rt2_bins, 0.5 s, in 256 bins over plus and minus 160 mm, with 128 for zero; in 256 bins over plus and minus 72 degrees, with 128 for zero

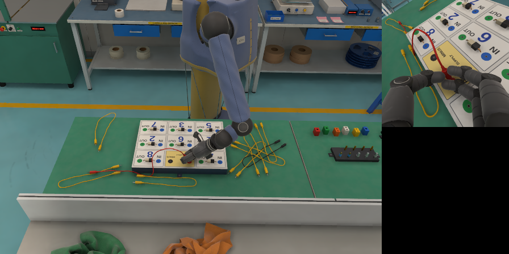R 477 -860 71, -60 -26 -76, -11 96 -25, 0, tips 0 -12 159, 15 12 161, -15 3 156. Base. Camera 1166 -1551 1194, -50 53 -68, 71 70 2

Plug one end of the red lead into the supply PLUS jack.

0 132 130 125 128 128 128 255 128 128 128 128 128 128 128 128 128 128 128 128
